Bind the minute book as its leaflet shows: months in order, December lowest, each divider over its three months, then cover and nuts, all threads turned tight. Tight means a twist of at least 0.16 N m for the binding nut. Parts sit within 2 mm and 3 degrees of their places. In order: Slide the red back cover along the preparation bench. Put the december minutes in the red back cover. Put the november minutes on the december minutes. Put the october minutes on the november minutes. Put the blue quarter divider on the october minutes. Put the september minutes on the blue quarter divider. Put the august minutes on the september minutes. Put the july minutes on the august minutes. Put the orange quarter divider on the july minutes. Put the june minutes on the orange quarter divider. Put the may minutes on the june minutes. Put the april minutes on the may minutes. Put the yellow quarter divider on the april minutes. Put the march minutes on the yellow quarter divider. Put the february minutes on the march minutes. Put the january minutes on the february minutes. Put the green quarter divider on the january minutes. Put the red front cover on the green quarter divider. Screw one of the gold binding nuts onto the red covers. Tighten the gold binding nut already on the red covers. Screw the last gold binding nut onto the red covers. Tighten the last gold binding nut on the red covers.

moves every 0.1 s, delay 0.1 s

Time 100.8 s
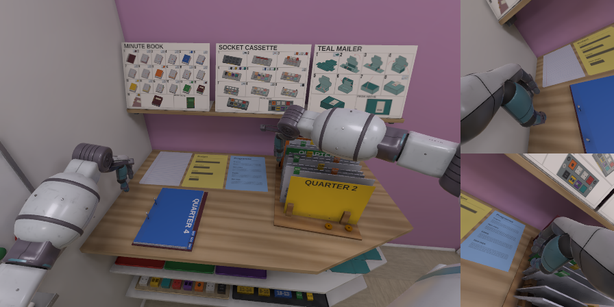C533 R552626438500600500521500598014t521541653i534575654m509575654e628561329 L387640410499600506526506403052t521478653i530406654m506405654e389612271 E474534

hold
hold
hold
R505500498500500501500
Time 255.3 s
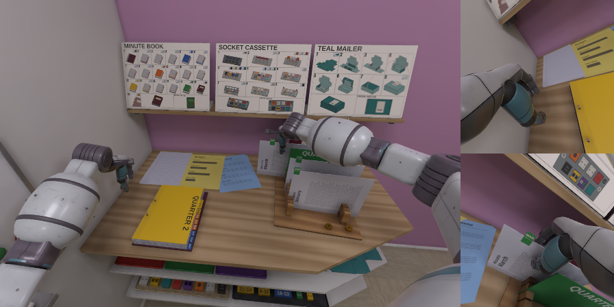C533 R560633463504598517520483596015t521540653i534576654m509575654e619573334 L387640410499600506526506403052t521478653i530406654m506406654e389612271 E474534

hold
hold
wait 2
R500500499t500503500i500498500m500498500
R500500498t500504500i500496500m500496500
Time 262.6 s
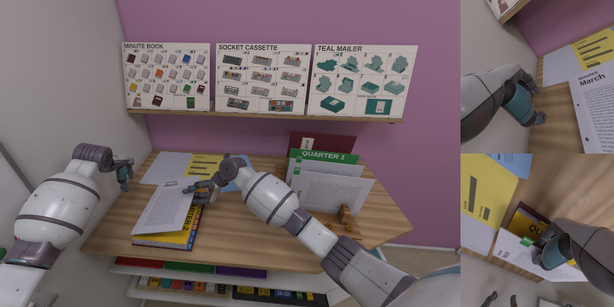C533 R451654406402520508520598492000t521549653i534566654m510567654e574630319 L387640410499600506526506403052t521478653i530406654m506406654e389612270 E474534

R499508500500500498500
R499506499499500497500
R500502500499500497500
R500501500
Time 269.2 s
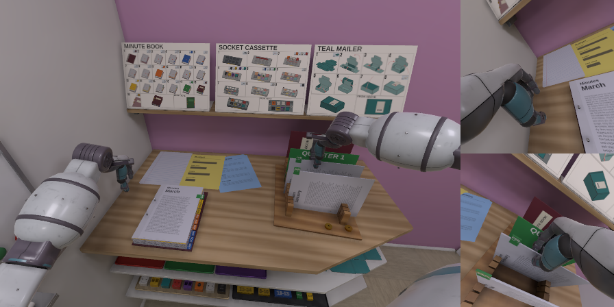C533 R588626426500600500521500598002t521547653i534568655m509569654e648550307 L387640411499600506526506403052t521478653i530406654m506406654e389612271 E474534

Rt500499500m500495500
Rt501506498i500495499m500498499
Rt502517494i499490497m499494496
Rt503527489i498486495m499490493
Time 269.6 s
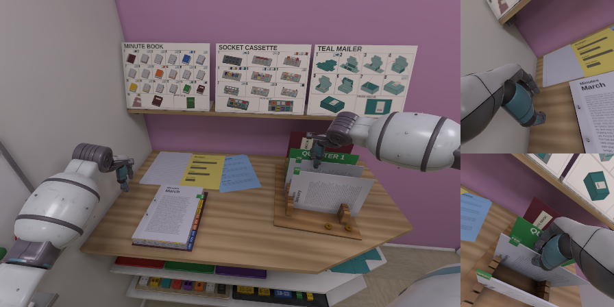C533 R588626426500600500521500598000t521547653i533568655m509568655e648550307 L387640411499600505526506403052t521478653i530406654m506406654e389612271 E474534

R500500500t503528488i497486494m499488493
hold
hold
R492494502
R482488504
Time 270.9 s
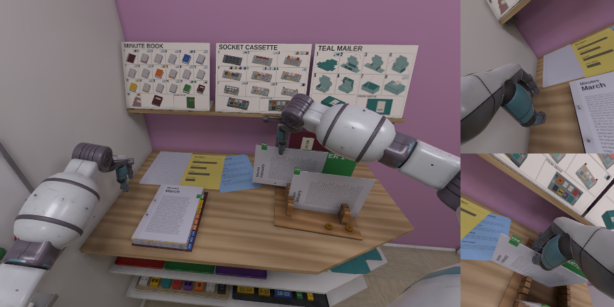C533 R544613435499600500521501598000t521549653i534566654m509567654e623574330 L387640410499600505526506403052t521478653i530406654m506406654e389612270 E474534

R438486513e450514533
R439486513e448511531
R440489511500501500500e448509528
R443487509499502502500
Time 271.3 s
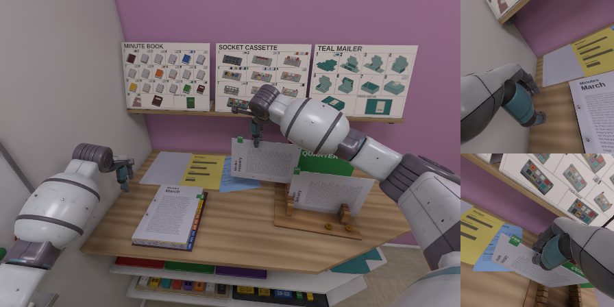C533 R515607441499600499522501598000t521549653i534566654m509567654e601579343 L387640410499600505526506403052t521478653i530406654m506406654e389612270 E474534

R452489504497505505500
R462494499494508508500
R473497493491512512500
R481498488489514514500
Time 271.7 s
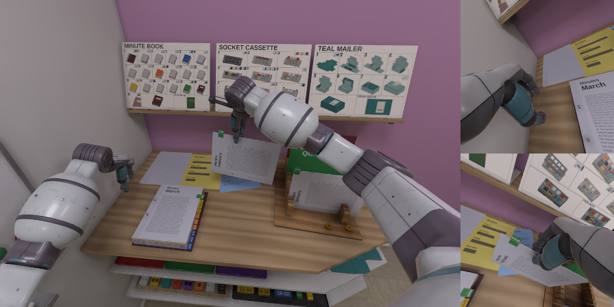C533 R500605440487599491532512594000t521549653i534566654m509567654e586581349 L387640410499600505526506403052t521478653i530406654m506406654e389612270 E474534

R485500485488516515500
R485501485487516516500
R485501485487516517500e493512498
R484501484487516517500e494513496
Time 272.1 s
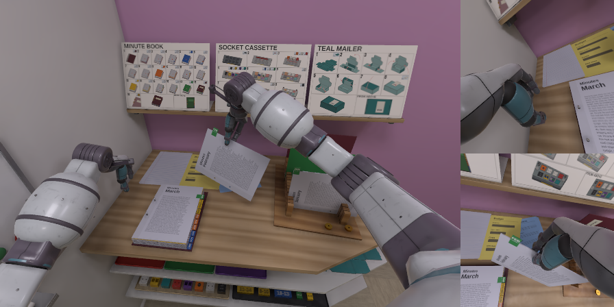C533 R492605432458588480548541578000t521549653i534566654m509567654e581586349 L387640410499600505526506403052t521478653i530406654m506406654e389612270 E474534

R485503483487517516500e494516495
R485505484486517516500
R485513483486516516500
R484519483487516517500
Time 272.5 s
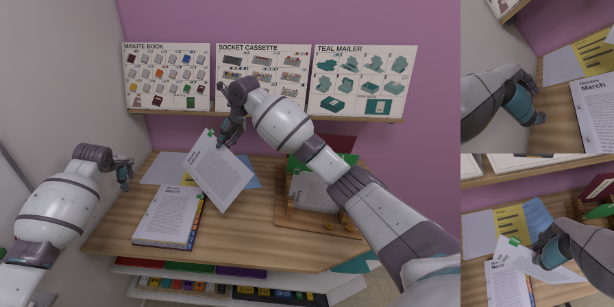C533 R485607426436574478552563558000t521549653i534566654m509568654e579595346 L387640410499600505526506403052t521478653i530406654m506406654e389612270 E474534

R484526483487516517500
R484532482487516517500
R484536482487516517500
R484538482486516517500
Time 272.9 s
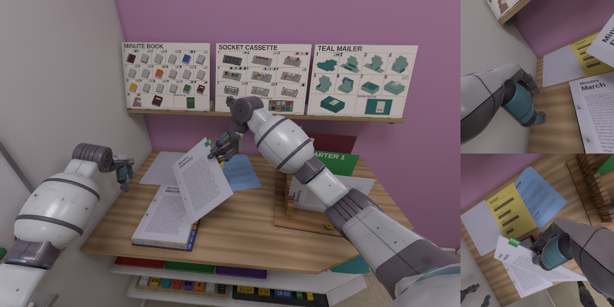C533 R476621418414549486543585529000t521549653i534566654m509568654e579611336 L387640410499600506526506403052t521478653i530406654m506406654e389612270 E474534

R483538481486516517500
R483537481487516517500t504526489e498539465
R483536481488516516500e498537463
R484534482488515516500
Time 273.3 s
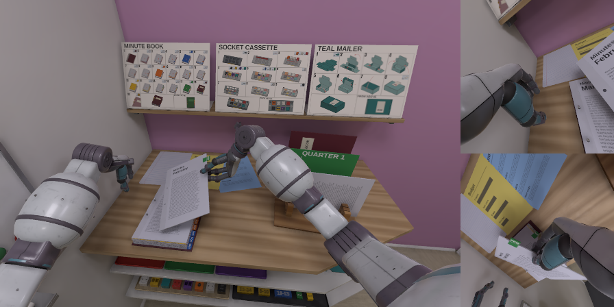C533 R469634411404528498528596506000t521549653i534566654m509568654e577627322 L387640410499600506526506403052t521478653i530406654m506406654e389612270 E474534

R486530484490513514500
R489524488492510511500
R494512494495506506500
R498504498
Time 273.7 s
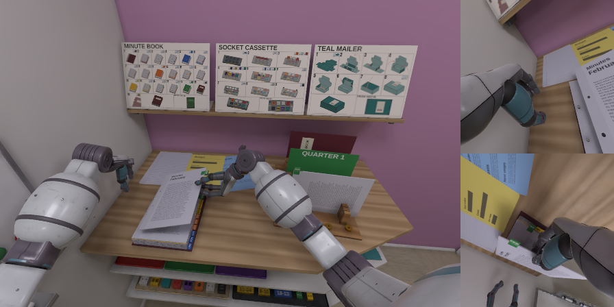C533 R464643407402514511513599491000t521549653i534566654m509568654e574637311 L387640411499600506526506403052t521478653i530406654m506406654e389612271 E474534

hold
hold
hold
hold
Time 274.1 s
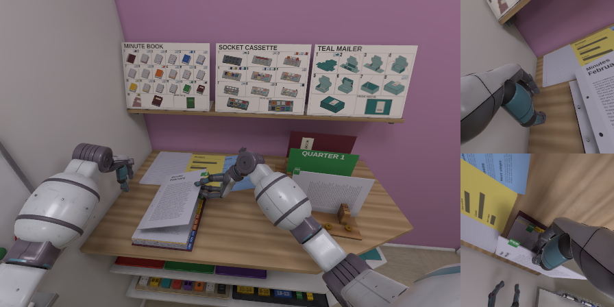C533 R464643407402514511513599491000t521549653i534566654m509568654e574637310 L387640410499600505526506403052t521478653i530406654m506406654e389612271 E474534

R496504499500500502500
R491509499500500503500
R488513498500500503500
R487513498500500503500
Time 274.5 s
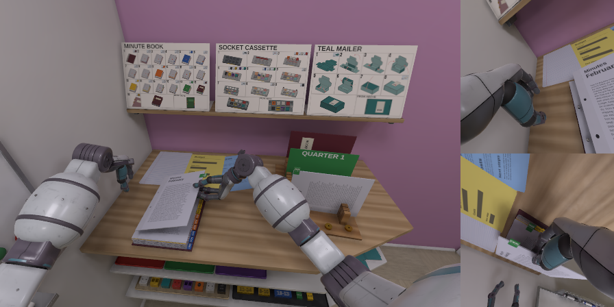C533 R461646407401511511510599491000t521549653i534566654m509568654e572639309 L387640410499600505526506403052t521478653i530406654m506406654e389612271 E474534

R488512498500500503500
R490511499
R494506499500500502500
hold
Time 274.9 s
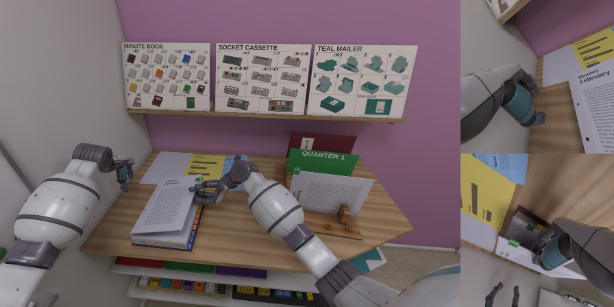C533 R457651406401508510507599492000t521549653i534566654m509568654e569641307 L387640411499600505526506403052t521478653i530406654m506406654e389612271 E474534

hold
Rt505527489
hold
R501502500499500500500
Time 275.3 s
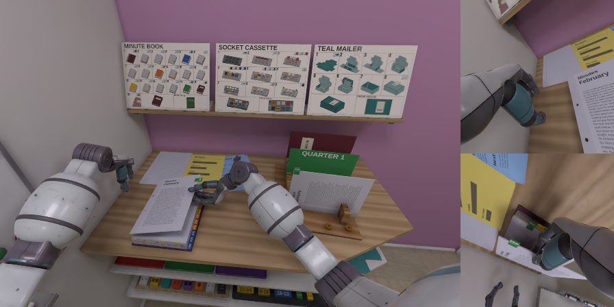C533 R457651406401508510507599491000t521549653i534566654m509568654e569641307 L387640411499600506526506403052t521478653i530406654m506406654e389612271 E474534

R501504501
R501507501499500499500
R500509500
R500510500
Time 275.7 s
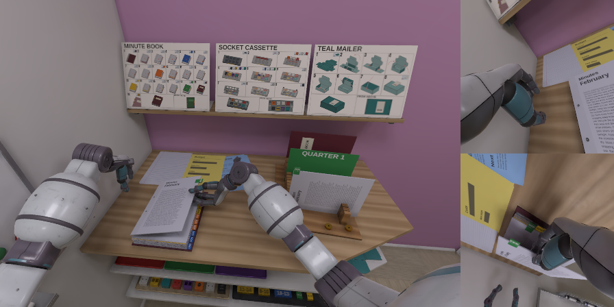C533 R457654406401509510508599490000t521549653i534566654m509568654e569641307 L387640411499600505526506403052t521478653i530406654m506406654e389612270 E474534

R500510500
R501506500
hold
R501500500500501500500
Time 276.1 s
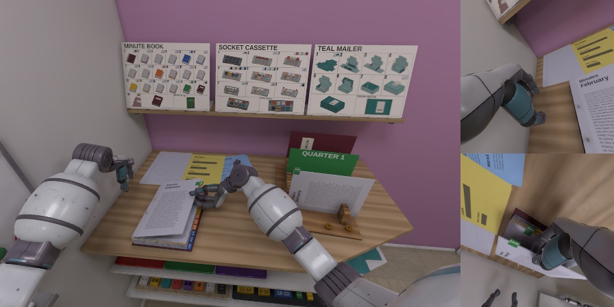C533 R457656406401509510508599490000t521549653i534566654m509568654e568641307 L387640411499600506526506403052t521478653i530406654m506406654e389612271 E474534

hold
R500500499
R500500500500500499500t504521492i497490496m499491496
R501500500499500495500t501507498i499497499m500497499
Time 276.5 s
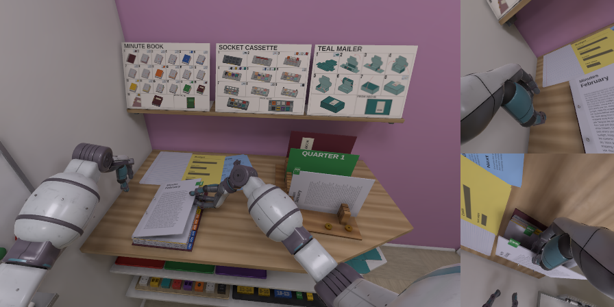C533 R457657406401510511509599490000t521549653i534566654m509568654e569641307 L387640411499600506526506403052t521478653i530406654m506406654e389612271 E474534

R502499500499500491500t500499500i500501500m500501500
R503499499498500487500
R503501499498500484500t500499500i500501500
R503502499498500482500m500500499
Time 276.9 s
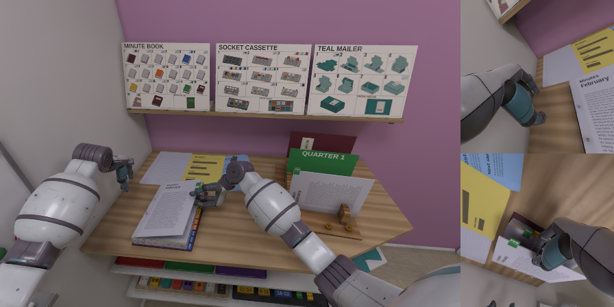C533 R458657406404527511526596488002t521547653i534568654m509570654e569637312 L387640411499600506526506403052t521478653i530406654m506406654e389612271 E474534

R505502499498499482500t500497500i500503500m500503500
R509501499498499484500t500493500i500507500m500507500
R513500498499499488500t500494500i500508500m500507500
R519494498501497491500i500507500m500506500
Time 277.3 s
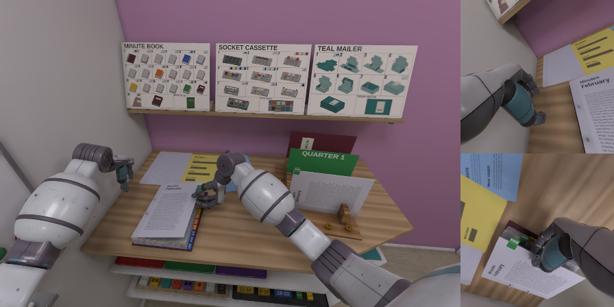C533 R464659405413549509548587487015t521541653i534575654m509577654e569632319 L387641410499600505526506403052t521478653i530406654m506406654e389612270 E474534

R526488497503493492500m500501500
R533480499506488491500i499500500m500498500e528481512
R537475501508483489500i500498500e532475515
R539471503509481488500e532471517
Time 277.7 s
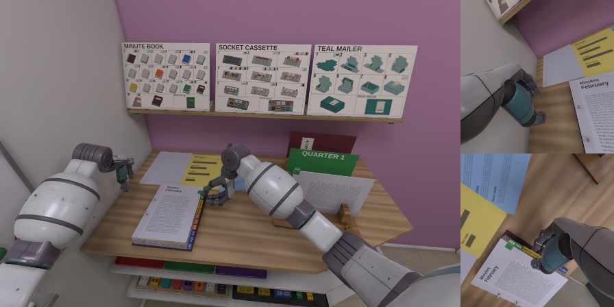C533 R476652404419559501559581502016t521540653i533577655m509576654e579625323 L387640410499600506526506403052t521478653i530406654m506406654e389612271 E474534

R539469504510479487500
R539469505510479486500
R539468505510479486500
R539468504510479487500
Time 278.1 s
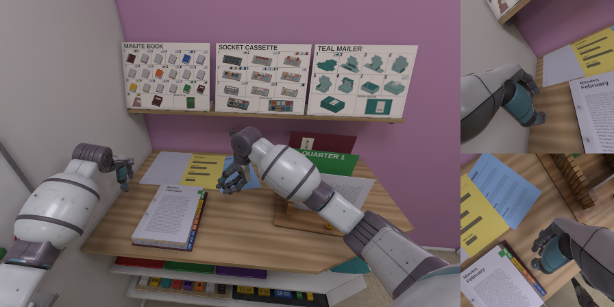C533 R493639406434574489568565532015t521540653i534575654m509576654e592612329 L387640410499600506526506403052t521478653i530406654m506406654e389612270 E474534

R540468504510479487500
R540468503510479486500
R539468503510479486500
R538469503510479487500
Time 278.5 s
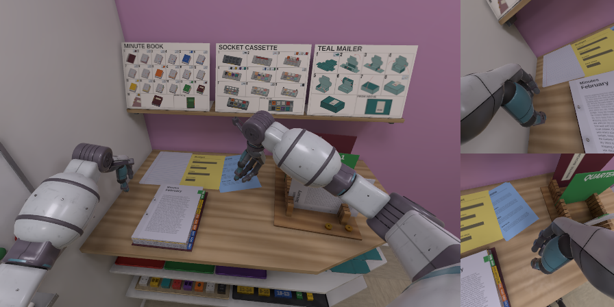C533 R511626407455588484565545562015t521540653i534575654m509576654e605599331 L387640410499600506526506403052t521478653i530406654m506406654e389612270 E474534

R539470503510480487500
R542472502510481487500e537464492
R545475501509482488500
R549481499508483490500
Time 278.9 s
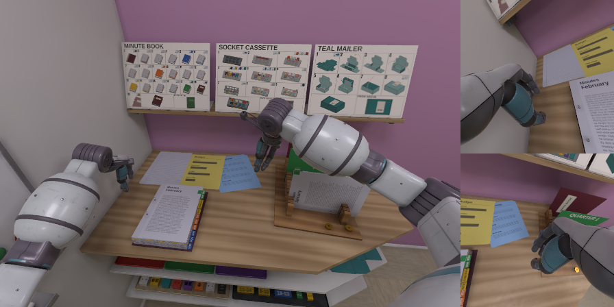C533 R530615408477596487550523583015t521540653i534575654m509576654e621584327 L387640410499600506526506403052t521478653i530406654m506406654e389612270 E474534

R554487498507485491500
R559493497507487492500
R561496496506488493500
R559497496505489494500
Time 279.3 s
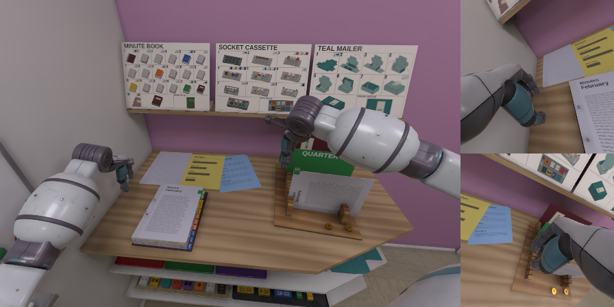C533 R554612407492599494534509594015t521540653i534575654m509576654e641565314 L387640410499600506526506403052t521478653i530406654m506406654e389612270 E474534

R556498496505490494500
R552501495504492495500
R549504494503494497500e516424469
R541507495502497499500
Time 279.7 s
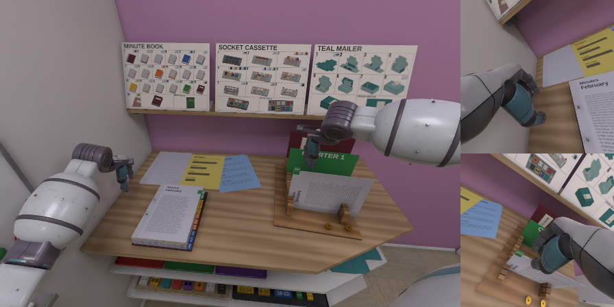C533 R577612405500600499522501598015t521540653i534575654m509576654e652534300 L387640410499600506526506403052t521478653i530406654m506406654e389612271 E474534

R532507495501499500500
R519506497
R508503499
hold
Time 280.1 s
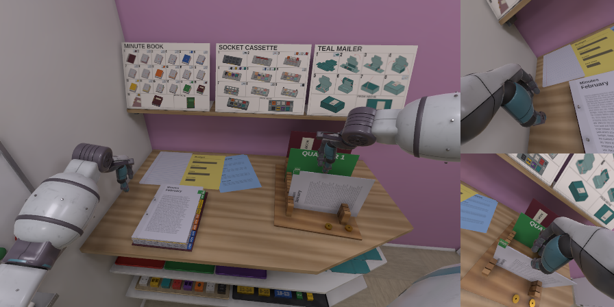C533 R586614404500600500521500598015t521540653i534575654m509576654e653523295 L387640410499600506526506403052t521478653i530406654m506406654e389612270 E474534

hold
R500506501
R500513501
R501519501
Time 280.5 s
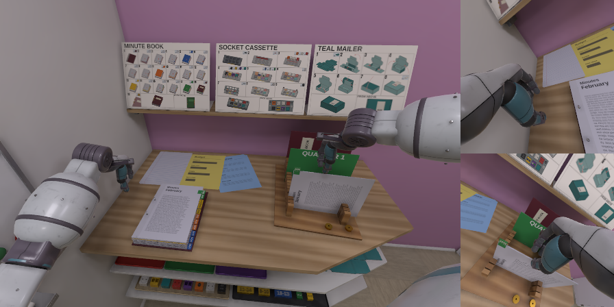C533 R586617404500600500521500598015t521540653i534575654m509576654e653524296 L387640410499600506526506403052t521478653i530406654m506406654e389612271 E474534

R501522501
R500522500
R500518500
R500510500
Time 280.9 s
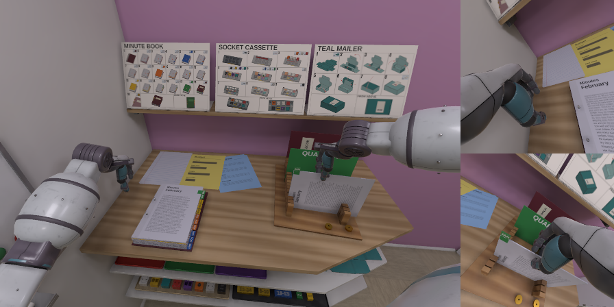C533 R586626404500600500521500598015t521540653i534575654m509576654e653529297 L387640410499600505526506403052t521478653i530406654m506406654e389612270 E474534

hold
R500500500
hold
Rt500502500i500499500m500499500
Rt500505500i500495500m500496500
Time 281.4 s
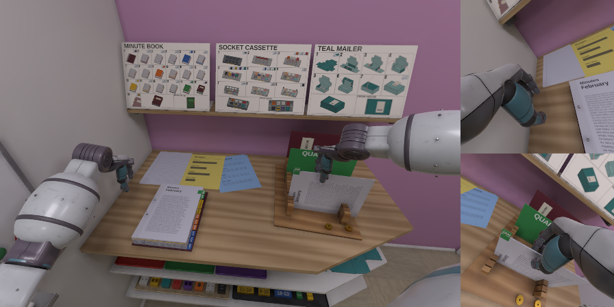C533 R586626404500600500521500598014t521541653i534575654m509575654e653529298 L387640410499600506526506403052t521478653i530406654m506406654e389612270 E474534

Rm500496500
Rt500505500i500495500m500496500
Rt500505500i500495500m500495500
Rt500505500i500495500
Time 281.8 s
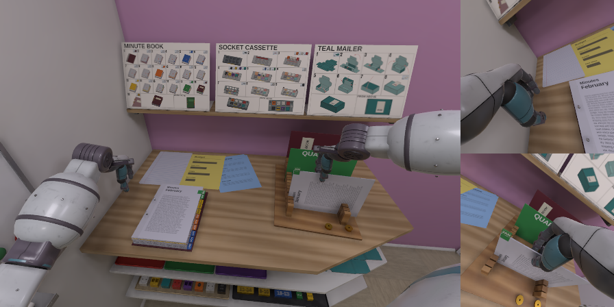C533 R586626404500600500521500598003t521547653i534569655m509570654e653529298 L387640410499600506526506403052t521478653i530406654m506406654e389612270 E474534

Rt500505500m500495500
Rt501505498i499497499m499498499
Rt502515494i498493497m499494497
Rt503525489i497488495m499490494
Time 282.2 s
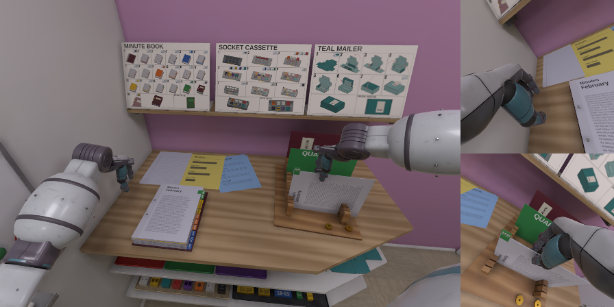C533 R586626404500600500521500598000t521549653i534567655m509568654e653529298 L387640410499600505526506403052t521478653i530406654m506406654e389612270 E474534

Rt503527488i497487494m499488493
Ri497486494
Rt503526489m498488494
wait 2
R492494501
R483489503
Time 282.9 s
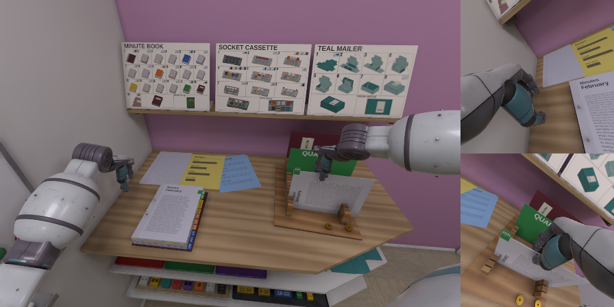C533 R585625404500600500521500598000t521550653i534567654m508568654e653530298 L387640410499600506526506403052t521478653i530406654m506406654e389612270 E474534

R470485506
R458485509
R448486512500500500500
R442487513
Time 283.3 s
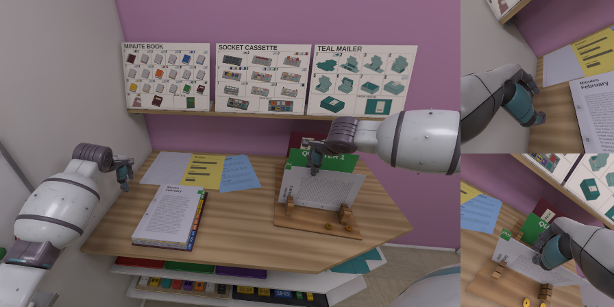C533 R569619408500600500521500598000t521550653i534567654m508568654e649548305 L387640410499600505526506403052t521478653i530406654m506406654e389612271 E474534

R439487513
R438487513e456564539
R438487513e450551540
R438486513
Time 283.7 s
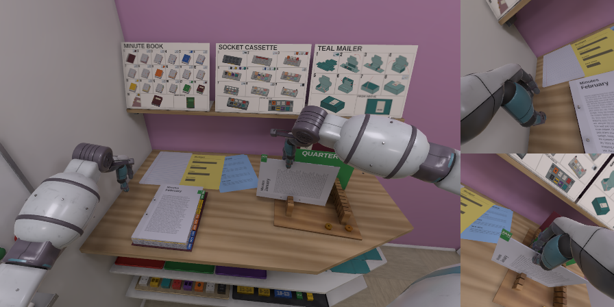C533 R547615413500600500521500598000t521550653i534567654m508568654e632575320 L387640410498600505526506403052t521478653i530406654m506406654e389612270 E474534

R438487513
R439488512
R439488512
R440486512
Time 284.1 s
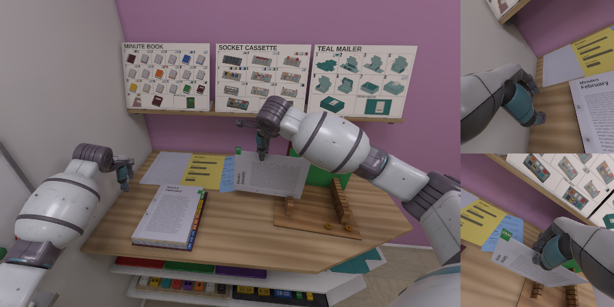C533 R518609419500600500521500598000t521550653i534567654m508568654e608587336 L387641411499600505526506403052t521478653i530406654m506406654e389612271 E474534

R442485507499502502500e445507528
R445483501498504504500e449503524
R452481494495507507500e454504519
R460483488492510510500e459506513
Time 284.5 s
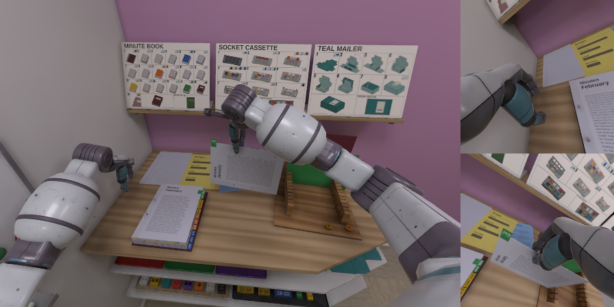C533 R497603420496600497525504597000t521550653i534567654m508568654e586590346 L387640410499600505526506403052t521478653i530406654m506406654e389612270 E474534

R470489487490513513500e471505508
R479494489489515515500e486497505
R486501493488515516500e500492503
R491505496487516516500e508491502
